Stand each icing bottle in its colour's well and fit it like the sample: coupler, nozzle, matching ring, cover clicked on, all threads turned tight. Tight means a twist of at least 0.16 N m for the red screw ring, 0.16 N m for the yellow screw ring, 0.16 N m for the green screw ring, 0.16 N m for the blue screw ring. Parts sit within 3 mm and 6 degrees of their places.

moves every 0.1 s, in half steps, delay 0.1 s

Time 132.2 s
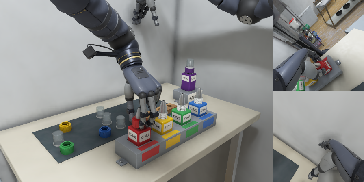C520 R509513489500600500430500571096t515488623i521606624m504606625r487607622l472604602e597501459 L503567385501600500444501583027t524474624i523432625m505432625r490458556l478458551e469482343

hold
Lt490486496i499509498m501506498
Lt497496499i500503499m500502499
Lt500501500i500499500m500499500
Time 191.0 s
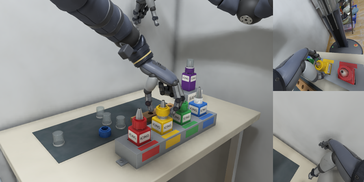C520 R509514489500600500430500571096t515488623i521606624m504606625r487607622l472604602e597501459 L519565398499600499400499505044t515483624i524424625m507424626r490459565l478461559e467481340

L501500499503416500500l500500501
L501498499500430500500e496434501
L503498500500454500500
L503498500501480499500
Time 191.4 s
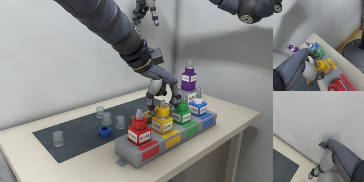C520 R509513489500600500430500571096t515488623i521606624m504606625r487607622l472604602e598501459 L519565398499600500417499444044t515483624i524424625m507424626r490460566l479461560e463470333

hold
hold
hold
hold
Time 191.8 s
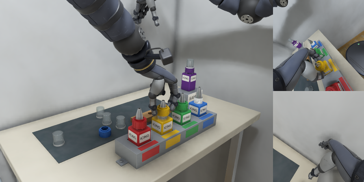C520 R509514489500600500430500571096t515488623i521606624m504606625r487607622l472604602e598500459 L519565398500600500422500437044t515483624i524424625m507424626r490460566l478461560e464466334

L501500501500502500500t500495500i500505500m500505500
L501500501500504500500
Lm500505500
Lt500496500i500505500m500506500
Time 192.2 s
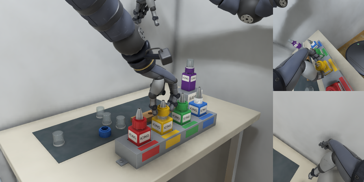C520 R509514489500600500430500571096t515488623i521606624m504606625r487607622l472604602e598500459 L519565398500600500421500438037t515480624i524427625m506427626r490460566l478461560e464467334

L500500500500504500500t500496500i500505500m500505500
L500500500500510500500t500501500i500502500m500501500
L500500500500514500500t500494499i499502500m500503499l501500499
L500500500500518500500t501486497i499505499m500506498r500500497l501500497
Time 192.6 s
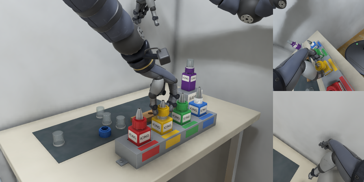C520 R509513489500600500430500571096t515488623i521606624m504606625r487607622l472604602e598500459 L519565398500600500419500441033t515479625i524431626m506431626r490460566l478461560e463469333

L499500499500522500500t501480495i499508498m499508497
L501500499500522500500t500485496i499507498m500507497r500500497
L501500499500520500500t500489498i499506499m500506498r500500497l501500498
L500500500500522500500l501500498
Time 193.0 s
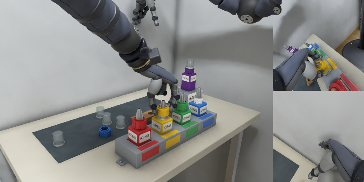C520 R509514489500600500430500571096t515488623i521606624m504606625r487607622l472604602e598500459 L519565398500600500411500454030t516476624i524430625m506431625r490460563l479461557e463474331

L500500500500526500500m500505498r500500497l500500498
L500500500500532500500i499506498r500500497l500500498
L500500500500534500500
L500500500500534500500t499489497r500499497l500499498
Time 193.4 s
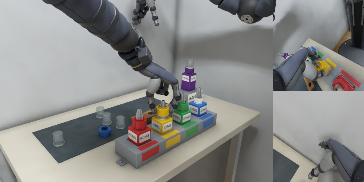C520 R509514489500600500430500571096t515488623i521606624m504606625r487607622l472604602e598500459 L519565398500600501404500472031t516476624i524430626m506431625r490460560l479460555e464478333

L500500500499534501500
L500500500499538501500
L500500500500562500500r500499499l500499498
L500500500500588500500
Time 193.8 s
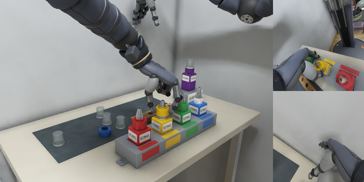C520 R509514489500600500430500571096t515488623i521606624m504606625r487607622l472604602e598500459 L519565398500600500400500499031t515476624i523430625m506431625r490459557l478460553e466480338

L500500500500600500500
L500500500500602500500r499499499
L501500501499602501500t500488498i500506499
L500500500499602501500t500489498r500498499
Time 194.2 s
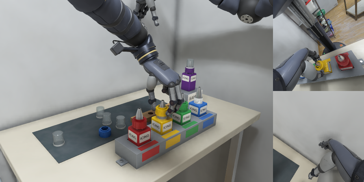C520 R509514489500600500430500571096t515488623i521606624m504606625r487607622l472604602e598500459 L519565398501600501423500564031t515476624i523430625m506431625r490459557l478459551e474482353

L500500500500602500500t500487497m500506498
L500500500500598500500t500485497i499507499m500507498
L500500500501574501500t499489498i499506499m500505499
L500500500501548501500
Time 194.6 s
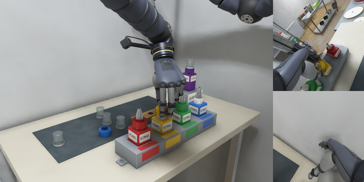C520 R509514489500600500430500571096t515488623i521606624m504606625r487607622l472604602e598500459 L519565398501600500489500599031t515476624i524430625m506431625r490457556l478459551e484480365

L500500500500536500500m500506498
L499500501500534500500
L500500500500532500500t500489498
L500500500499530501500
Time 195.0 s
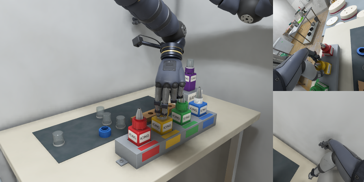C520 R509513489500600500430500571096t515488623i521606624m504606625r487607622l472604602e598500459 L519565398501600500521499598031t514476624i524430625m506431625r490457556l478459551e487479369

L500500500499520501500
hold
hold
L500500500501498499500t501492498i500504499m500504499
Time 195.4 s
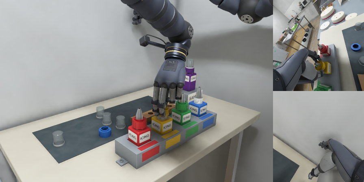C520 R509514489500600500430500571096t515488623i521606624m504606625r487607622l472604602e598500459 L519565398500600500536500593031t514476624i524430625m507431625r490457556l478459551e489478370

L500500500501496499500t500497500i500501500m500501500
L500500500500492500500t500501500i500499500m500499500
L500500500500484500500t500502500i500498500m500498500e499500499
L500500500500452500500t500503500i500497500m500497500
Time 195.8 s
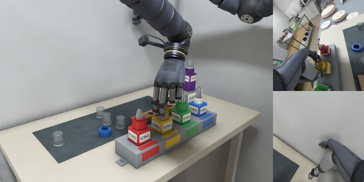C520 R509513489500600500430500571096t515488623i521606624m504606625r487607622l472604602e598500459 L519565398500600500533500595033t514477625i524430626m507430626r490457556l478459551e488478370

L499500499500418500500t500504500i500496500m500496500
L499502499500404500500t501504500i500495500m500495500r500502504l500500503
L499500499500400500500l500501503
L500500497500400500500r500502507l501502506
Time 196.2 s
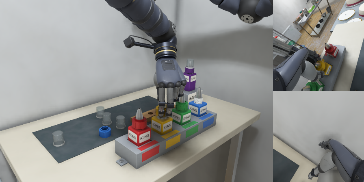C520 R509514489500600500430500571096t515488623i521606624m504606625r487607622l472604602e598500459 L519565398500600500481500598041t514481624i524425626m507425626r490457556l478459551e484481365

L499500499500400500500r500500504l500501504e451504439
L501500499501400499500r500500502l500500503
L501498499501400499500r500500502l500500502
L499498499501400499500
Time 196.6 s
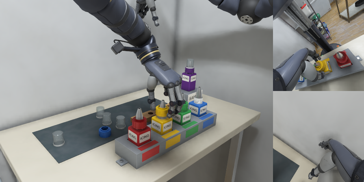C520 R509514489500600500430500571096t515488623i521606624m504606625r487607622l472604602e597501459 L519565398499600500418500558045t515483624i524423625m507423626r490459563l478460557e474483352

L500500497500400500500
L500500497500400500500r500500502l501500501
L501500499501402501500e475462444
L503500500501414501500l500500501
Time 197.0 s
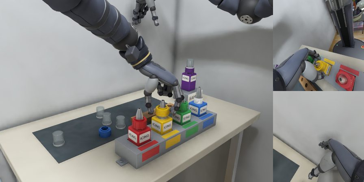C520 R509513489500600500430500571096t515488623i521606624m504606625r487607622l472604602e597501459 L519565398500600499401499486045t515483624i524423625m507423626r490459564l478460558e465480335

L503498500501428499500r500501501
L503498500501456499500
L503498500501484499500
hold
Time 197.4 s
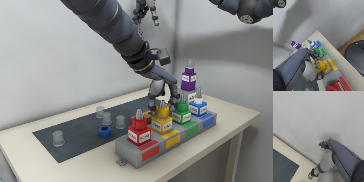C520 R509513489500600500430500571096t515488623i521606624m504606625r487607622l472604602e597501459 L519565398500600500421500438045t515483624i524423625m507423626r490460566l478460559e464469333

hold
L499500499500502500500t500497500i500504500m500504500
L500500500500504500500t500495500i500505500m500506500
L500500500t500495500i500505500
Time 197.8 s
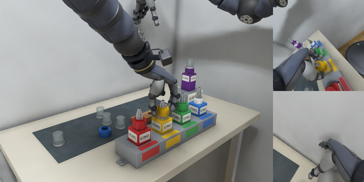C520 R509514489500600500430500571096t515488623i521606624m504606625r487607622l472604602e597501459 L519565398500600500422500438044t515482624i524424626m507424626r490460566l478460559e464469333

Lt500495500i500506500m500506500
L500500500500504500500t500496500i500506500m500506500
L500500500500512500500t500501500i500506500m500501500
L500500500500532500500t500495499i499502499m500502499
